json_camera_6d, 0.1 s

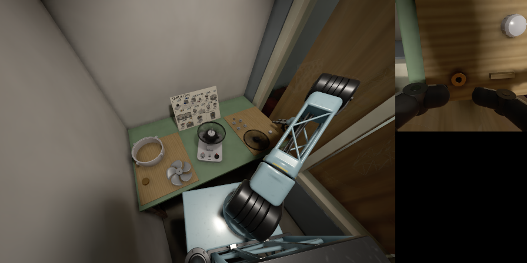R 732 15 1100, -5 53 85, -35 -80 48, 25, tips 0 -25 158, 30 125 157, 0 23 160, -30 125 157. Base. Camera 1700, 0 -62 -78
{"arm": {"position": [0.732, 0.015, 1.100], "rotation": [-0.935, 0.275, -0.223, -0.351, -0.802, 0.483], "gripper": 0.025, "thumb": [0.000, -0.025, 0.158], "index": [0.030, 0.125, 0.157], "middle": [0.000, 0.023, 0.160], "ring": [-0.030, 0.125, 0.157]}, "base": [0.000, 0.000, 0.000]}

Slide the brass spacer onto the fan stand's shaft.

{"arm": {"position": [0.732, 0.027, 1.116], "rotation": [-0.933, 0.285, -0.221, -0.359, -0.798, 0.483], "gripper": 0.025, "thumb": [0.000, -0.025, 0.158], "index": [0.030, 0.125, 0.157], "middle": [0.000, 0.023, 0.160], "ring": [-0.030, 0.125, 0.158]}, "base": [0.000, 0.000, 0.000]}
